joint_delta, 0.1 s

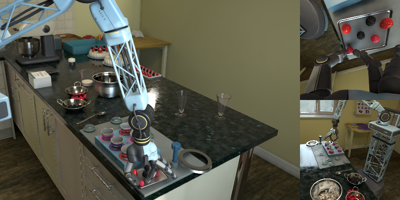R joints 44 54 -5 109 16 15 -27, 474 -459 47, 3 -3 -100, 82 -58 4, 15, tips 0 -20 176, 30 124 157, 0 18 179, -30 124 157. Torso joints 763. Camera -228 -998 782, 73 55 -41, 61 -79 5

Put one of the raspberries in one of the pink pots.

R500497500502500501500499t500500500i500497503m500499499r500496503
